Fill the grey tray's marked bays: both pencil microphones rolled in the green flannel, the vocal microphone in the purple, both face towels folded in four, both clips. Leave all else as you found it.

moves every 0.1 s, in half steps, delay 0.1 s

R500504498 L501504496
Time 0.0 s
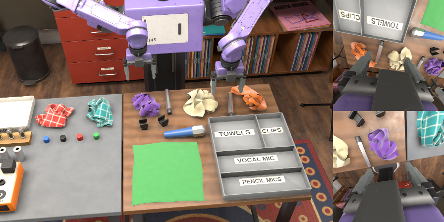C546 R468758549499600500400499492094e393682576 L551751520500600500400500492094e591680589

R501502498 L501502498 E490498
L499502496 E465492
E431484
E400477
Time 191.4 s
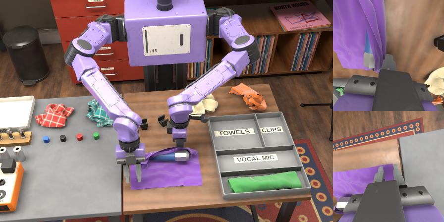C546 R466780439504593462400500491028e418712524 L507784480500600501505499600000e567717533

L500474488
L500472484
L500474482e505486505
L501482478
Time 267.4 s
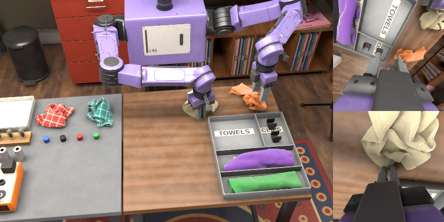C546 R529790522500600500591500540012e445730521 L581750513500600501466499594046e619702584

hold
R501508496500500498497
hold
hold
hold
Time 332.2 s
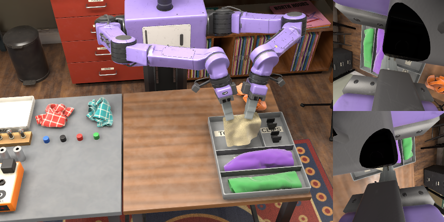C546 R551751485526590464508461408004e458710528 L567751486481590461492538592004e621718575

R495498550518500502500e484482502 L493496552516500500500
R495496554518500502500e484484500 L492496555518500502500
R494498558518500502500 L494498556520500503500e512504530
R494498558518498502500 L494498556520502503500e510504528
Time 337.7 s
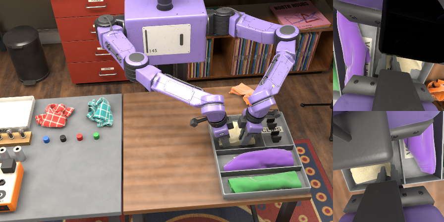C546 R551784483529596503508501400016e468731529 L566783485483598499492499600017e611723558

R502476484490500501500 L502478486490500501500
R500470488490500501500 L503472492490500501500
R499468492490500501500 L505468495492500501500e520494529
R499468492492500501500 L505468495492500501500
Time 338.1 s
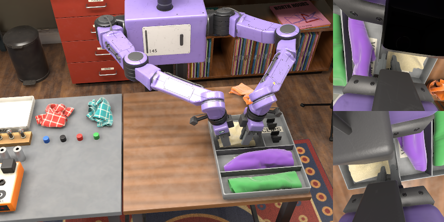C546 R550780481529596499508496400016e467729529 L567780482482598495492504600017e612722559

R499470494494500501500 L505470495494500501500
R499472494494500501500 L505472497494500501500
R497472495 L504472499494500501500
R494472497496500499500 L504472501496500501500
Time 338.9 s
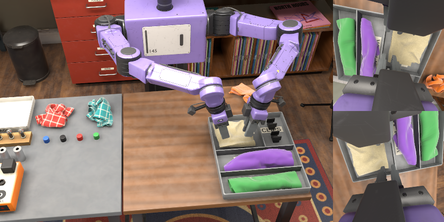C546 R548769481528595491508488401019e461722527 L568768483481597487492512599017e615720563

R490472503496500499500e469478490 L505474505496500501500
R490474503e471480492 L505474505496500501500
R490476503496500499500 L505476505
R492478503 L505478505498500502500
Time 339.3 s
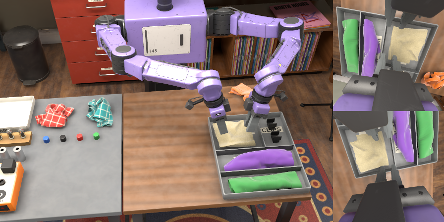C546 R546764482529595488508486401019e457720525 L569764484480597484491515599020e616719566

R492480503 L505480505498502502500
R492482503498498502500 L505482505
R494486501 L504484503
R494488501498500500500 L502488502498500500500
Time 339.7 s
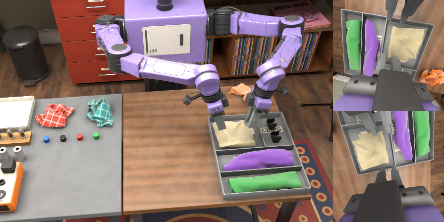C546 R544759484529595487508484402019e454717525 L570760486479596482492516598020e617718568

R496492499 L502492500
R498496500 L502496500
hold
hold
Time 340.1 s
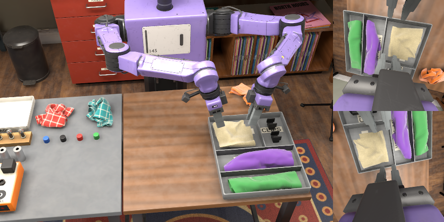C546 R543757484529595486508483402019e452716525 L571757486479596481492517598020e617717569

R501502496
hold
hold
R502502500502502498500
R503502506505504497500
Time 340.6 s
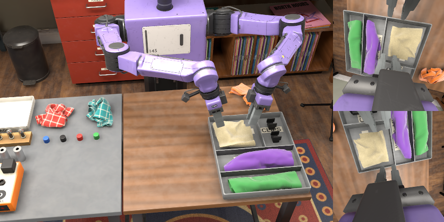C546 R543757484529595486508483402019e452716525 L571757486479596481492517598020e618717569

R504504519509508495500
R502504527513514492500
R503504537518518488500
R504504545522522485500e459494492
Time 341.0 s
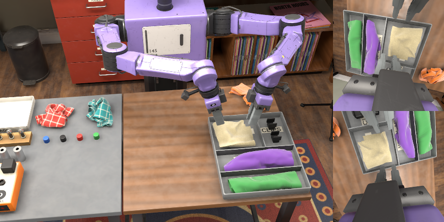C546 R543757487531594488504486401019e450715524 L571757486479596481492517598020e618717569

R505504551526524483500e457496492
R505506555526526483503e457498492
R507506555529528482500
R507506555529528482500
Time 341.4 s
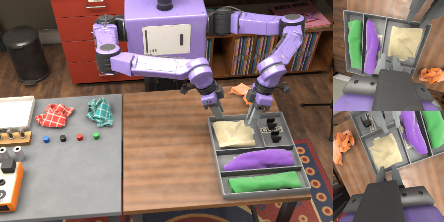C546 R544758497539592497487502401022e444716523 L571757486479596481492517598020e618717569

R507504551529528482500
R508506547526526483500
R510508546524528485500
R514512544524528485500e474500498
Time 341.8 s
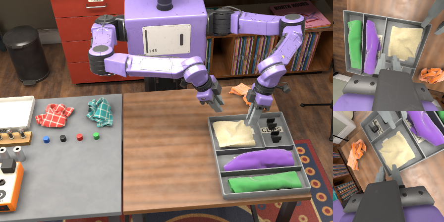C546 R545758506549587504472520406022e438717522 L571757486479596481492517598020e618717569

R518516547526530485500
R522520547528530486500
R526526548528532486500
R532530549528534486500
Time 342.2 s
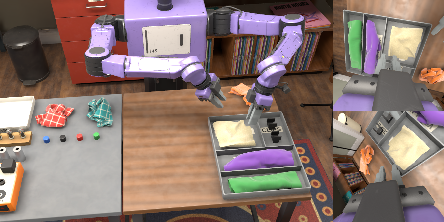C546 R548761514557582507459536416022e434718522 L571757486479596482492517598020e618717569

R534534549528534486500e502498500
R536534547528534486500
R539538544526532485500
R541538540524532485500
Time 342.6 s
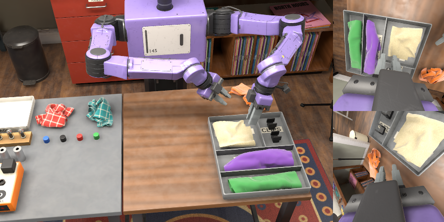C546 R553765522564577507448550431022e434719521 L571757486479596481492517598020e618717569

R542538536524528487500
R540538532522526487500
R539538521520524489500e532492504
R540536516517520490500
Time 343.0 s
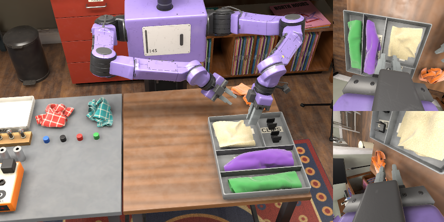C546 R560771529571570506442563449022e438719522 L571757486479596481492517598020e618717569

R545538510515518492500
R550540505515514494500
R552542501513512496500
R552542501513510496500
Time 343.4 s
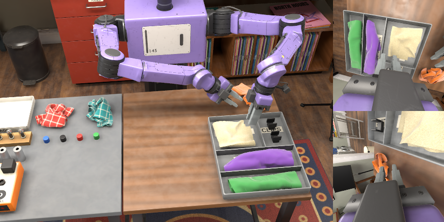C546 R569778532575566504440571463022e445721522 L571757486480596481492517598020e618717569

R544536500511510495500
R534526499e535508509
R521516497e519500507
Re510498503
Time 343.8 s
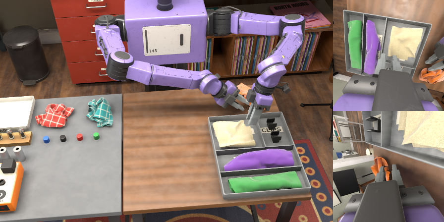C546 R575784533577564504440574470022e453725523 L571757486479596481492517598020e618717569

hold
hold
hold
hold
R505504493502500500500
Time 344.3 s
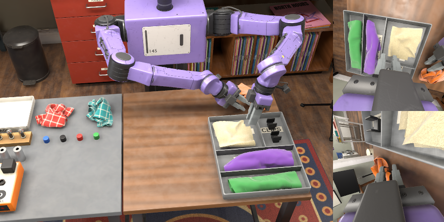C546 R576784533577564504440574470022e454726524 L571757486479596481492517598020e618717569

R509506493
R513508492502502500500
R517508494
R519506493
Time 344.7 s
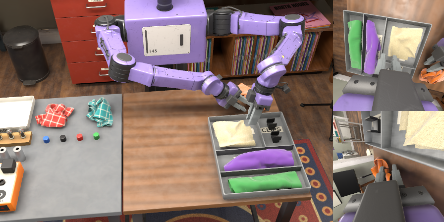C546 R578785532577564504440574471022e455727524 L571757486479596481492517598020e618717569

R519504494
R519502494
R521502497
R521502497
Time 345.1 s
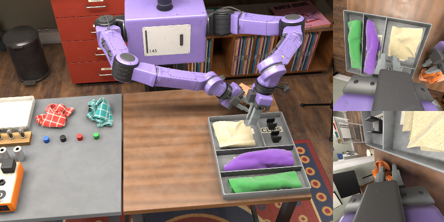C546 R580785532577564504439574471022e457728525 L571757486479596481492517598020e618717569

R521502495
R521502497
R519502494502500500497
R515502496
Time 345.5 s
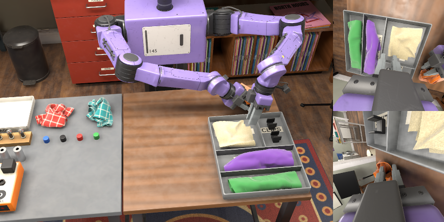C546 R584785532577564504439574471021e460729526 L571757486479596481492517598020e618717569

R511502495
hold
hold
hold
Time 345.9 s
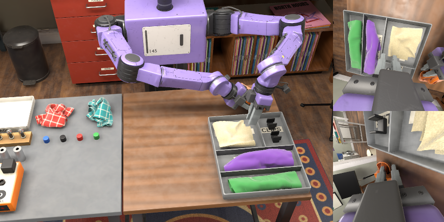C546 R585785533577564504439574472019e462730526 L571757486479596481492517598020e618717569

R501502494500500500503
hold
hold
R503502494500500500497
hold
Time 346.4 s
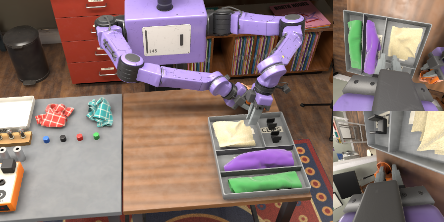C546 R585785532577564504439574472022e462730526 L571757486479596481492517598020e618717569

hold
hold
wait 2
R501502496500500500494
hold
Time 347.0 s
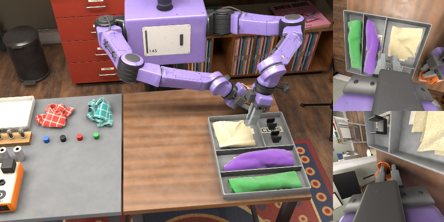C546 R585785532577564504439574472019e462730527 L571757486479596481492517598020e618717569

hold
hold
R501504494500500500496
hold
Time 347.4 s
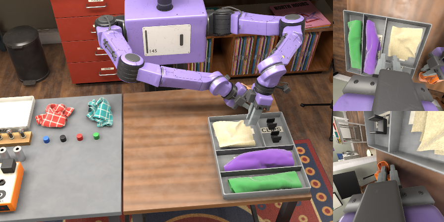C546 R585785532577564504439574472008e462730526 L571757486479596481492517598020e618717569

R501506494500500500497
R501508494
R501508494500500500497
hold
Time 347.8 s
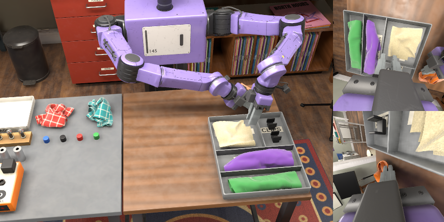C546 R585786532577564504439574472002e462730526 L571757486479596481492517598020e618717569

hold
R503502496500500500504
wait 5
R497492495500500502500
R492480497499498504500
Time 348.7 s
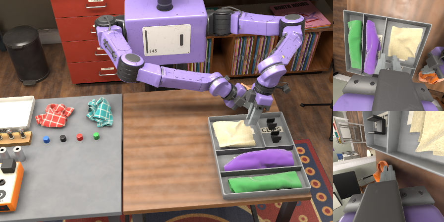C546 R585786532577564504439574472002e462730526 L571757486479596481492517598020e618717569

R484460496497496508500e486458498
R478442499497494510500e482448498 L501502496
R470426498494494513500e476436499 L501500496
R466416499492494515500e474430500 L503500496
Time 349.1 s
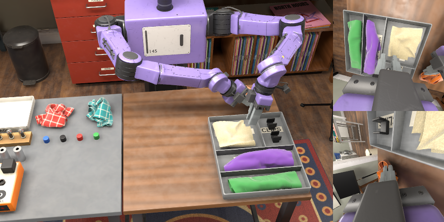C546 R583781532574567504437572470002e460726526 L571757486479596482492517598020e617718569

R462414501492492515500 L502500498
R462414501492492515500
R462418501490490513500
R462420499486490510500e473438508 L503500496
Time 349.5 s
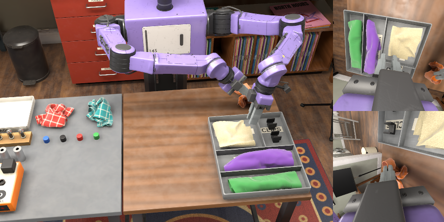C546 R577768532569572503434566465002e455717526 L571757486479596481492517598020e618717569

R460420499483488510500e470442510
R458420498481486509500
R456418498479486509500 L501500496
R454418498479484509500 L503498496
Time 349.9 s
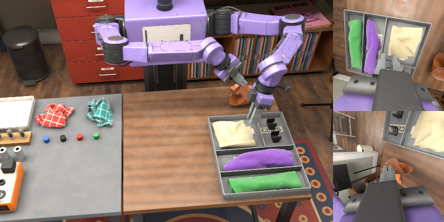C546 R569752533564577501432557454002e450708526 L571756486479596482492517598020e618717569

R452418498477484509500e466446516 L502498498
R450420497477482509500 L502498498
R448422495474482511500 L503498496
R446424493474482511500 L501498496
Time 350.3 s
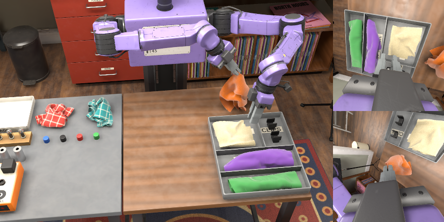C546 R561738533560580496434547441002e444701528 L572756487479596481492517598020e618717569

R446428493474480511500 L501496496500500502500
R445430491474480511500e465460519 L498494498502498502500
R441434486474476513500e467468518 L498492498501496506500
R438434483474474515500e467470518 L496492499503494508503
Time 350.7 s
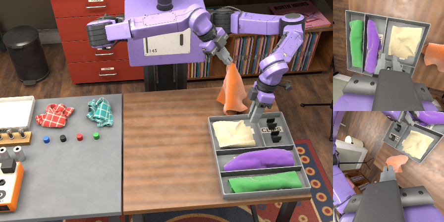C546 R553726532557582491439535429002e438694531 L572755487479596481492517598020e618716569

R434434477474472517500e465470519 L494490499504490515500
R433434475472472516500e465470519 L492488501506488517500
R429436470472470516500e465472519 L490486501507484521500
R430438468471470518500e463476517 L488484502509482523500
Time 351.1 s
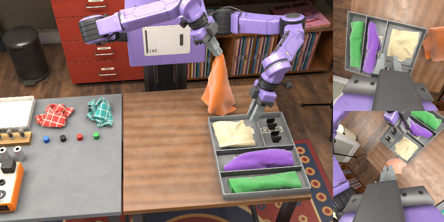C546 R541713529551585485450516415002e432691533 L571752487473595482486514598023e618716570

R428444464471470518500e465480518 L486484502509482525500e513510524
R430448462472470516500e466482516 L486484502508482527503
R435456461472472516500e466486516 L487486504508482527500
R437460461474472517500e466488514 L486486502506482527500
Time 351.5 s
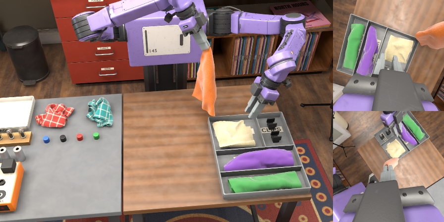C546 R529703524546586479465496406002e426689534 L569749488462591483474507596023e619717571

R437468459475474519500e472490512 L481488504502484527500
R437472455479474519500 L475488503495486525500
R437476447481476522500 L469488506490488527500
R435478441481476524500 L461486507486488528503
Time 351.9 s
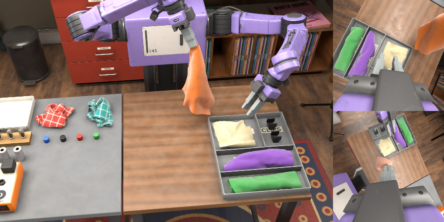C546 R519697519542587474480481404002e422689535 L566747489451585481465501594026e621719574

R434480435480474526500 L454486510486488530500
R433480430480474526500e485496506 L448486511484486532500
R435482427481474524500e488500502 L446486513484486532500
R438482425481476524500e488502500 L444488513484486532500
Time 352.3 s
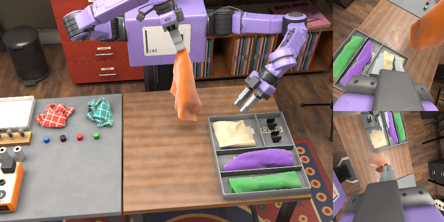C546 R507692508533589470501468405002e419689535 L558744491438573469457502590029e624722581

R443484428481478522500 L446488513486488530500
R447486432483480520500 L448488513486490528503
R456490440486484516500 L454490510489490525500
R461492446488486515500 L460492509491492521500
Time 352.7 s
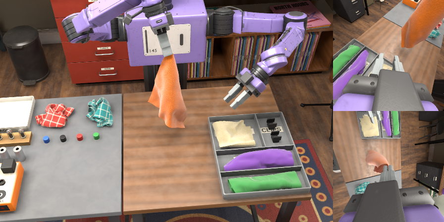C546 R498689497527590465516460410002e419691534 L550742493430559459450501587029e626725587

R471494460490490511500 L469494506494494517500
R482496471493492507500 L479498503494496511500
R490500483 L488500500
hold
